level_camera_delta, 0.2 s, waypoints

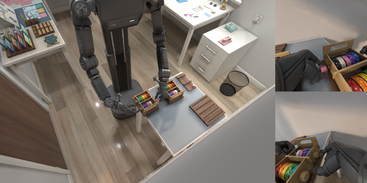R 3 946 465, 74 50 45, 52 0 -85, 21, tips 12 16 104, 13 63 105, 6 36 62, -8 34 56, -18 33 50. L 153 946 527, -49 82 -30, -52 0 85, 7, tips 12 -25 104, 13 -51 105, 6 -37 53, -9 -35 47, -18 -35 43. Base. Camera 986, 1 84 54, 100 -1 0

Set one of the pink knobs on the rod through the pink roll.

R505500502501501500500t500500500i500499500m500500499r500500500l500501500 L497500496499499501493t501485496i502514495m500501501r500500500l500500501 B500500500
